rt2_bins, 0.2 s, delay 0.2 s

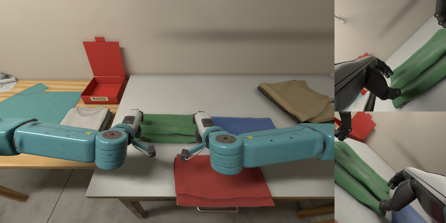R 491 -113 889, 38 0 -92, 92 0 38, 45, tips 15 17 125, 21 77 125, 4 77 125. L 502 108 889, 39 0 -92, -92 0 -39, 45, tips 15 -16 124, 21 -76 125, 4 -77 125. Base. Head 0 45. Camera 176 0 1300, 71 0 -71, 0 -100 0

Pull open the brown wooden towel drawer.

0 128 128 127 128 146 128 136 128 128 128 128 128 128 128 128 128 129 128 127 128 147 128 138 128 128 128 128 128 128 128 128 128 128 128 128 128 128
